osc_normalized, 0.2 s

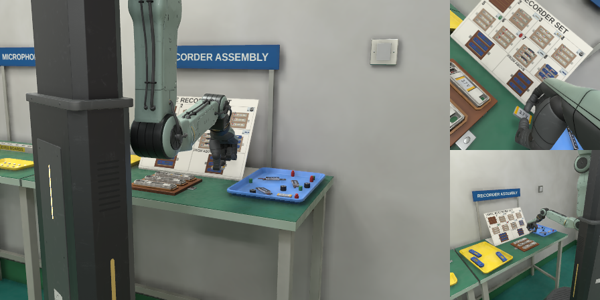R 453 239 54, 4 2 -100, 83 55 5, 6, tips 23 38 128, 24 71 131, 8 53 78, -13 50 69. Base. Camera -462 -854 399, 64 75 -19, 76 -65 1

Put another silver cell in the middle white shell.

[-0.208, 0.172, -0.004, -0.002, 0.001, -0.052, 1.00, 0.000, 0.000, 0.000, 0.000, 0.000, 0.000, 0.000, 0.000, 0.000, 0.000, 0.000, 0.000, 0.000, 0.000, 0.000]
